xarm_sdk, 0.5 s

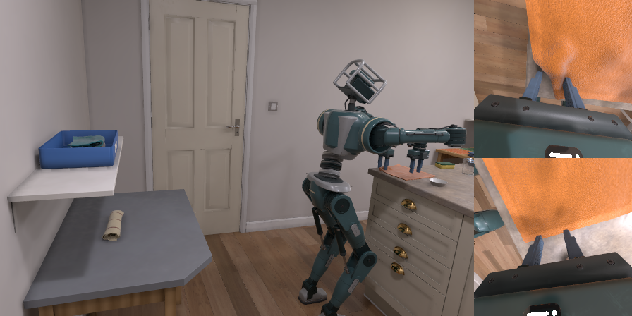R 397 -132 960, 0 1 -100, 100 7 0, 40. L 344 62 928, 0 -1 -100, 0 -100 1, 42. Base. Camera -1049 -1551 1426, 27 93 -24, 96 -26 4
right.set_servo_cartesian([397.2, -131.9, 959.8, 179.7, -0.8, 93.7])
right.set_gripper_position(313)
left.set_servo_cartesian([343.9, 62.3, 928.2, 179.6, -0.3, -0.2])
left.set_gripper_position(324)
base.move(0.0, 0.0, 0.0)

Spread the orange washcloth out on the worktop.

right.set_servo_cartesian([420.6, -123.4, 959.3, 179.5, -0.8, 95.2])
left.set_servo_cartesian([352.6, 63.3, 951.5, 180.1, -0.1, -9.5])
left.set_gripper_position(322)
base.move(-0.1, -0.1, 0.0)
